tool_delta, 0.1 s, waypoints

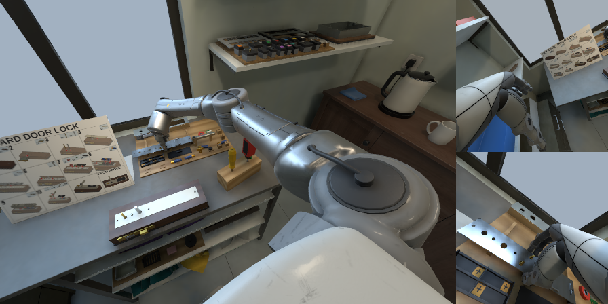R -324 627 656, -1 100 2, -40 -3 92, 44, tips 13 17 134, 25 78 135, 7 78 135, -11 46 61. L -618 194 -130, 0 100 0, 63 0 -78, 104, tips 9 10 133, 25 -112 135, 7 -113 135, -11 -113 131. Base. Head -39 46. Camera 660, 0 72 70, 100 0 0

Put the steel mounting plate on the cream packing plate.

R495506470500499500485t500527494i498486497m499486496r500499500 L500501500500500500500 B499499500 E504500
